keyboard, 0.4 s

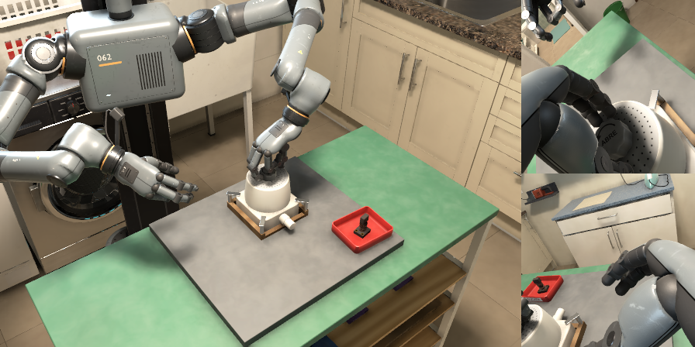R -173 728 866, 70 58 42, 52 -1 -85, 69, tips 17 4 124, 27 89 125, 6 89 125, -13 40 66. L 22 784 981, 1 100 0, 83 0 56, 52, tips 17 -12 124, 27 -81 125, 6 -81 125, -13 -40 66. Camera 945, 0 63 77, 100 0 0

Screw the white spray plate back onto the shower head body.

R> x1 L> q36 x1
